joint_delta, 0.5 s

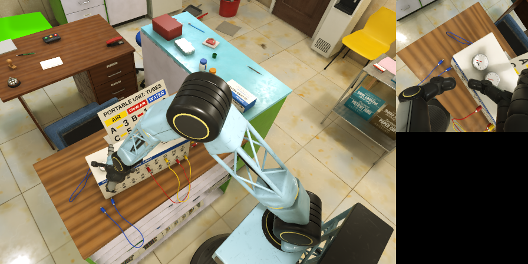R joints -28 40 -4 115 25 0 45, 707 289 250, 41 15 -90, 67 -72 18, 23, tips 0 -24 158, 30 125 157, 0 22 160, -30 124 157. Torso joints 782. Base. Camera 147 449 1303, 36 -47 -80, -70 -71 9

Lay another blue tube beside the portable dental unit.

R475559479339412670412499t500500500i500500500m500500500r500500500
